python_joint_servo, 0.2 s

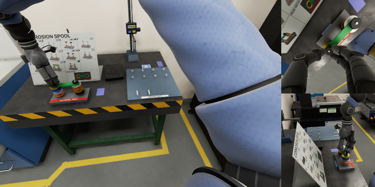R joints 123 -4 -120 82 -62 37 -28, 784 197 130, 0 0 -100, -92 -40 0, 15, tips 0 -19 176, 15 19 178, -15 18 177. Torso joints 511. Base. Camera 133 -32 531, 67 -27 -69, -38 -93 0
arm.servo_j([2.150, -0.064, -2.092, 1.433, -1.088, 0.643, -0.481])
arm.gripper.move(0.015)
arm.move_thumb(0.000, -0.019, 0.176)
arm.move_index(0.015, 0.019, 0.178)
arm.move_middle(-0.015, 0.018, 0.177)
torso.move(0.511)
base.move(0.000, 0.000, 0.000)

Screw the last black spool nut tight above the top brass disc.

arm.servo_j([2.115, -0.046, -2.036, 1.424, -1.158, 0.604, -0.095])
arm.gripper.move(0.001)
arm.move_thumb(0.000, -0.009, 0.173)
arm.move_index(0.015, 0.011, 0.175)
arm.move_middle(-0.015, 0.012, 0.175)
torso.move(0.510)
